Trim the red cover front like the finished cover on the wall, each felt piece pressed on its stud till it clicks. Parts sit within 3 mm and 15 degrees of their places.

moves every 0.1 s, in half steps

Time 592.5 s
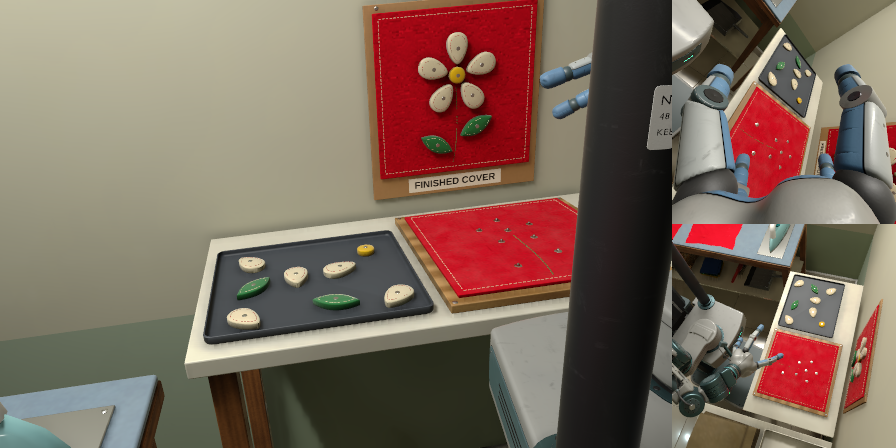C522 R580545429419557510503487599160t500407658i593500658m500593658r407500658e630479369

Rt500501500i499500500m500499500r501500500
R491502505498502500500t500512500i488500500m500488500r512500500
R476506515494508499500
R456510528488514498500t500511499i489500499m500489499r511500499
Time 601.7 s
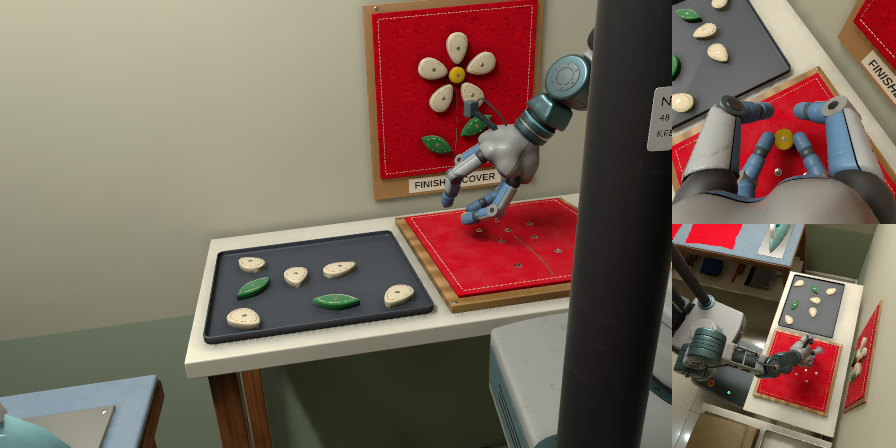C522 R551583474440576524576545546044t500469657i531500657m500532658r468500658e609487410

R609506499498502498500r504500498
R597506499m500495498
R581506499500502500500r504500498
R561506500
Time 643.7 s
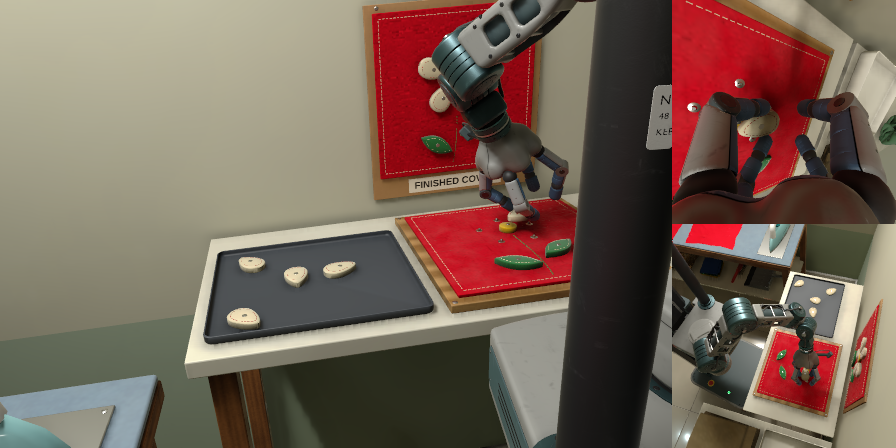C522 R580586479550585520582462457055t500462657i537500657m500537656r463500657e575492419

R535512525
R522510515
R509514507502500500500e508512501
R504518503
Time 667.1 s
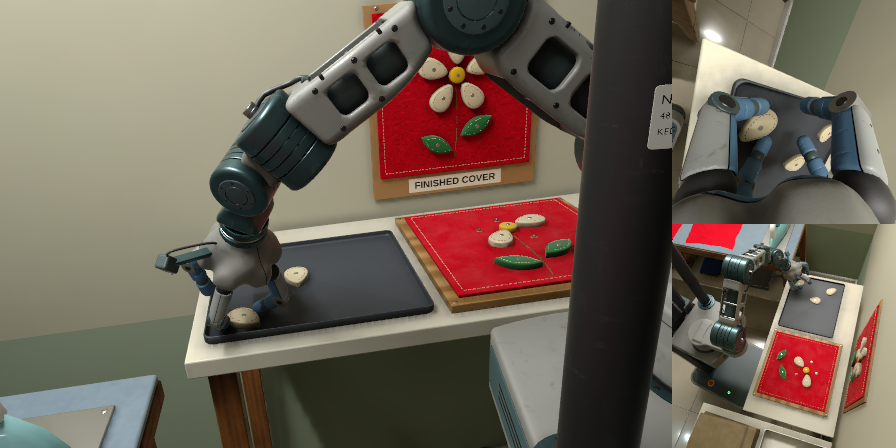C522 R454595426472584547531462587061t500460657i541500657m500541657r461500657e529500391

hold
R502504502t500502500i497500500m500497500r502500500
R502502502
R502500502
R502496502
R500488502
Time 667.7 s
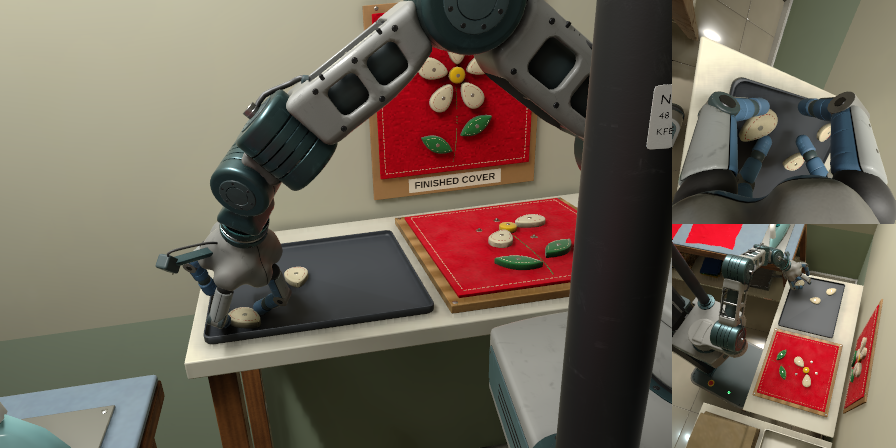C522 R454595426472584547531462587058t500461657i538500657m500538657r461500657e529500390

R500476500
R502466500
R517460508500498500500
R533458521500494500500
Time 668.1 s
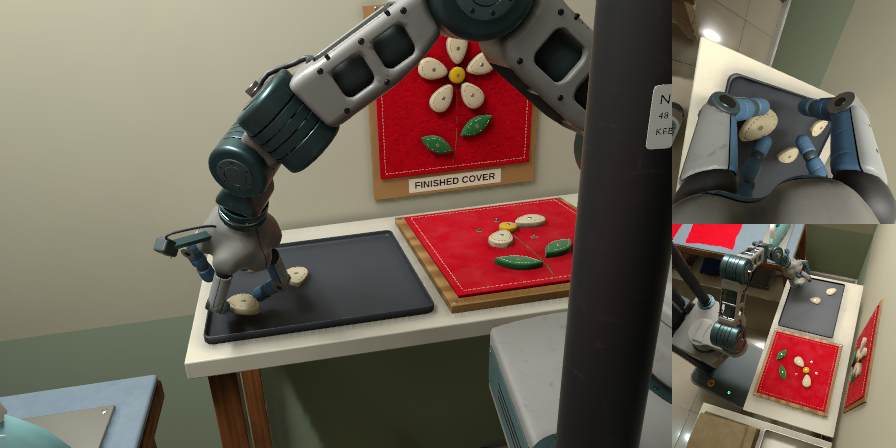C522 R456588427472584547530461587058t500461657i538500657m500538657r461500657e533496391

R558466534500492500500
R577476543500490500500
R590488551500488500500
R596496554500486500500
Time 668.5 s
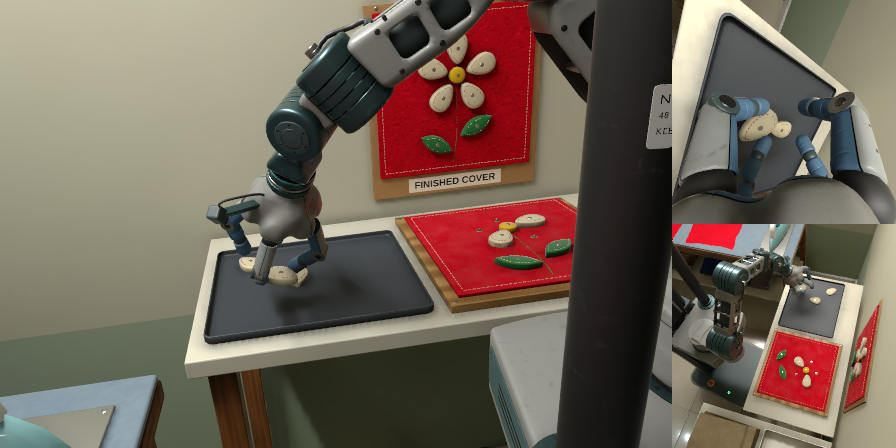C522 R468583434469583545525461589058t500461657i538500657m500538657r461500657e549489396

R598500554500484500500
R599500556500486500500
R599500556498486500500
R597500556498486500500
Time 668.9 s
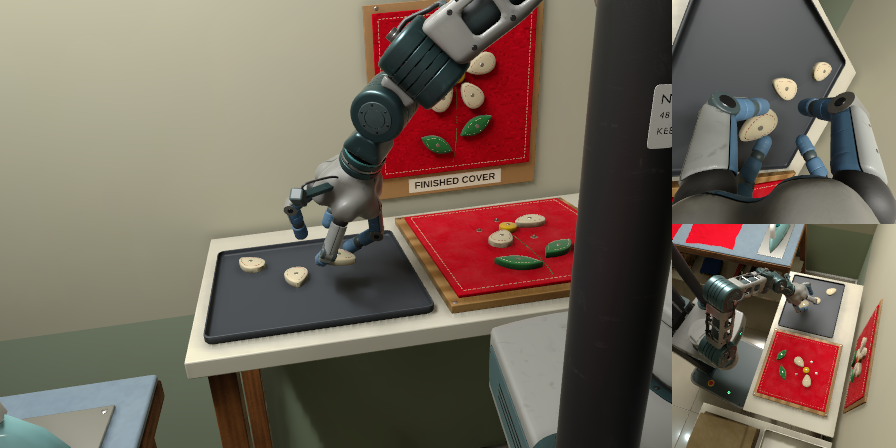C522 R491583447463583541514461591058t500461657i538500657m500538657r461500657e568484400

R597500556500486498500e577494511
R598500554500486498500
R600500554500486500500
R599502556498486500500
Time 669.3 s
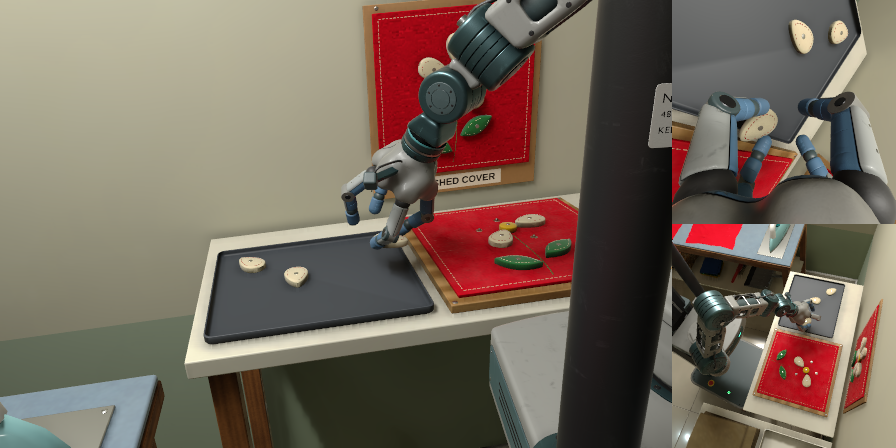C522 R512583459459583537504461592058t500461657i538500657m500538657r461500657e584482402

R599502556498486500500
R599500556500484500500
R597502556500484500500
R596506554500486500500
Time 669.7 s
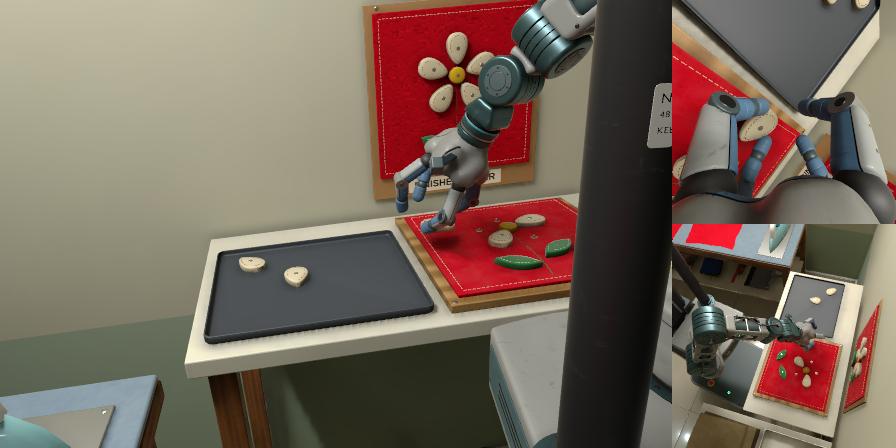C522 R533583471456584532493461592058t500461657i538500657m500538657r461500657e596483406

R588508549500488500500
R575506543500490500500
R554504532500492500500
R534504519
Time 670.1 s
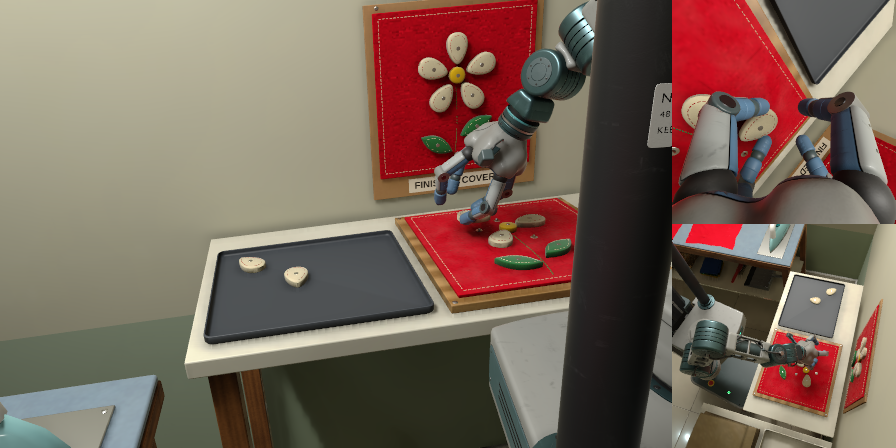C522 R549584480453584529486461591058t500461657i538500657m500538657r461500657e604485411

R517502508500498500500
hold
hold
hold
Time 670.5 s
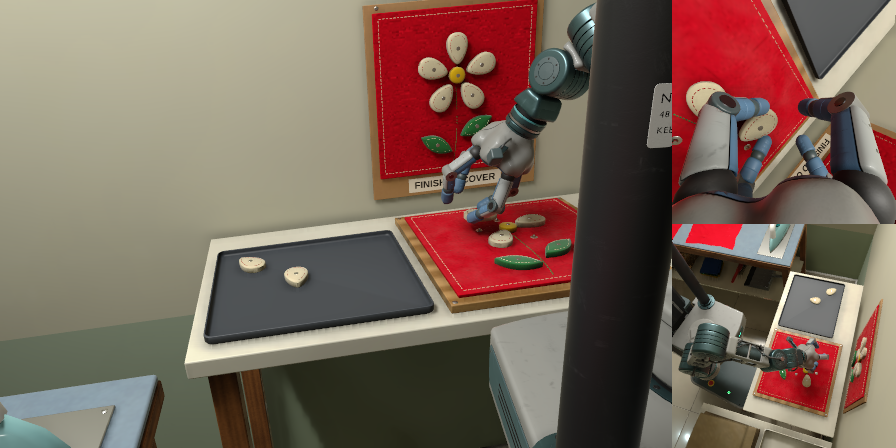C522 R551585481453583528485461591058t500461657i538500657m500538657r461500657e605486412

hold
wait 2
R500504502
R500508502498500500500
R500512502
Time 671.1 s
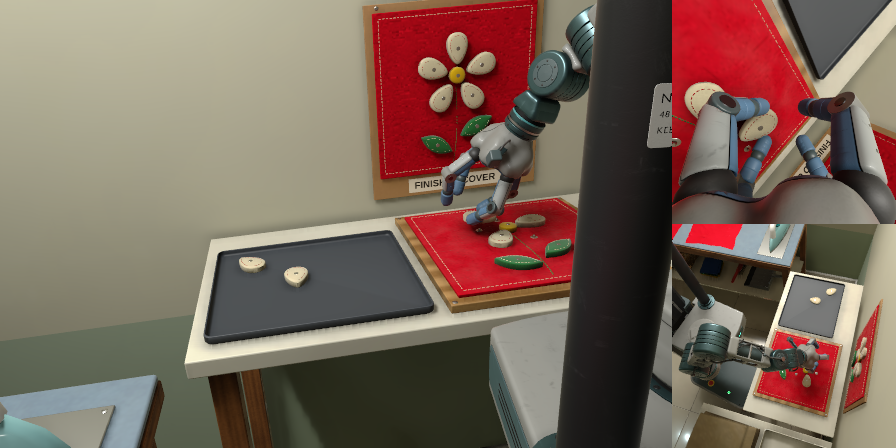C522 R551586481453584528485462591058t500461657i538500657m500538657r461500657e605486413

R498514500
R500518500
R500520500
R500516500
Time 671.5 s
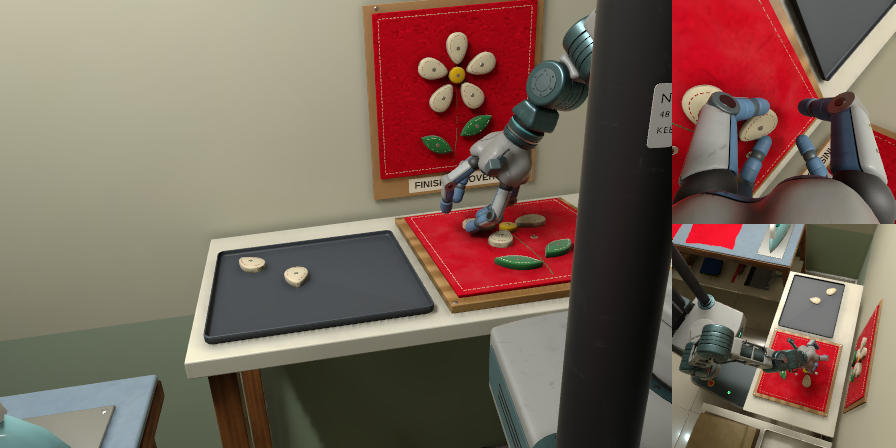C522 R551590481453584528485462591058t500461657i538500657m500538657r461500657e604487415

R500510500
R500506500
R500504500
R500504500
hold
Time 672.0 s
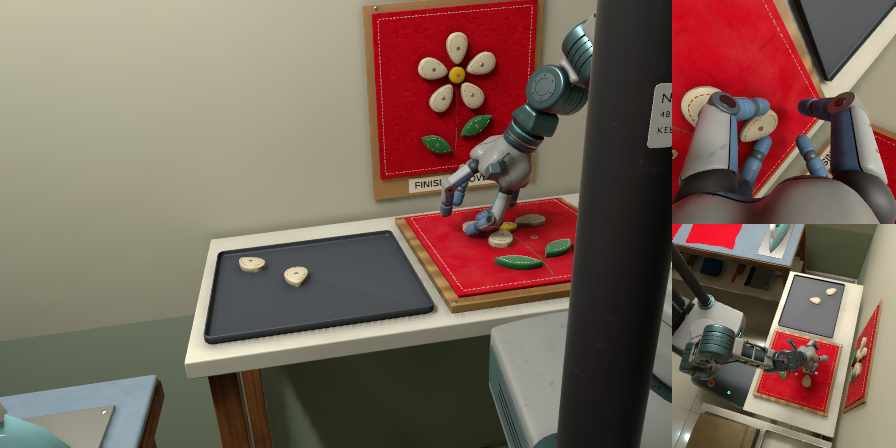C522 R551591481453584528485462591058t500461657i538500657m500538657r461500657e604488415

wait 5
R500500500t500501500r501500500
Rt500501500r501500500
R500500500t500498500i502500500m500502500r498500500
R500498500t500495500i505500500m500505500r495500500
R500494500t500489500i511500500m500511500r489500500
R500490500t500489500r489500500
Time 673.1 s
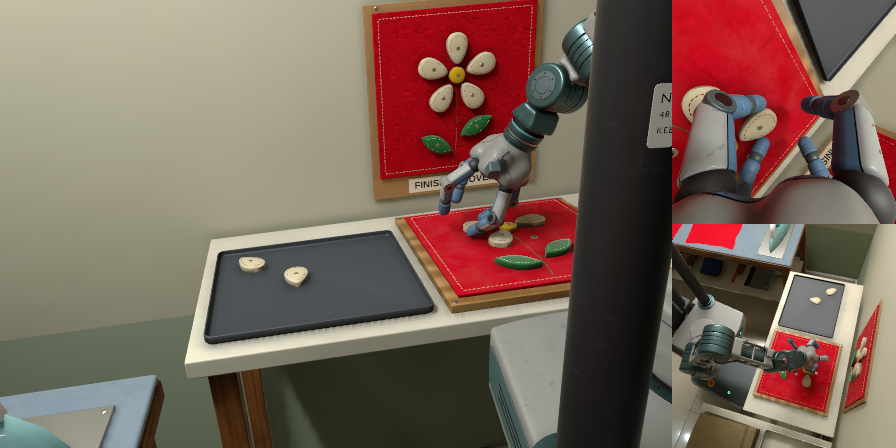C522 R551590481453584528485462591072t500453657i545500657m500545657r454500657e604488415

R500486500t500494500m500507500r493500500
R502482502502500500500t500499500r498500500
R505476509506500497500
R510476517513500492500
